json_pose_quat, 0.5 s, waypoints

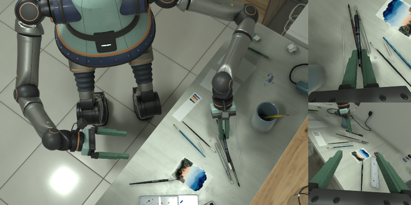R 531 19 191, 11 94 -32, 96 -1 28, 80. L 504 373 66, 49 4 -87, -3 -100 -6, 9. Camera 1041 60 1573, -42 5 -90, 15 99 -1
{"right": {"position": [0.531, 0.019, 0.191], "rotation": [0.319, -0.518, -0.626, -0.489], "gripper": 0.080}, "left": {"position": [0.504, 0.373, 0.066], "rotation": [0.024, -0.966, 0.020, -0.255], "gripper": 0.009}}

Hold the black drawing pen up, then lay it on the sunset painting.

{"right": {"position": [0.531, 0.032, 0.178], "rotation": [0.223, -0.411, -0.753, -0.463], "gripper": 0.042}, "left": {"position": [0.489, 0.282, 0.095], "rotation": [0.059, -0.937, 0.207, -0.275], "gripper": 0.000}}
